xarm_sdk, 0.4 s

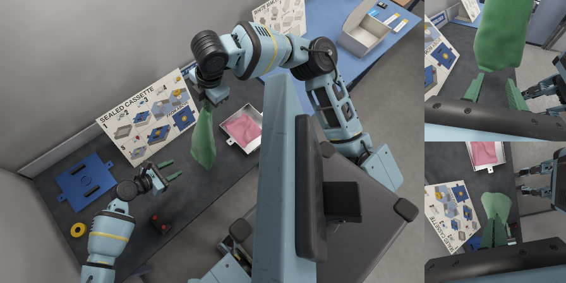R 416 -25 494, 0 1 -100, -100 -1 0, 2. L 412 142 239, -1 -88 -48, -100 2 -1, 44. Base. Camera 114 231 1089, 31 -29 -91, -65 -76 2
right.set_servo_cartesian([416.1, -25.4, 494.2, 179.9, 0.3, -89.7])
right.set_gripper_position(13)
left.set_servo_cartesian([412.4, 142.4, 239.3, -178.6, -61.5, -92.4])
left.set_gripper_position(343)
base.move(0.0, 0.0, 0.0)

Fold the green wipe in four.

right.set_servo_cartesian([416.1, -25.4, 494.2, 180.0, 0.3, -89.6])
right.set_gripper_position(0)
base.move(0.0, -0.1, 0.0)
